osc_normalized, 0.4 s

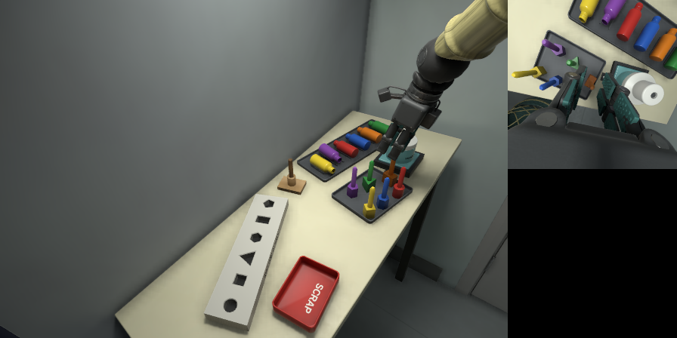R 716 -488 928, 25 -1 -97, -8 -100 -1, 30. Camera 551 170 1397, 55 -55 -63, -77 -63 -13

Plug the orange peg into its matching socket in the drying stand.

[0.024, -0.012, -0.063, 0.000, 0.000, 0.000, 0.46]
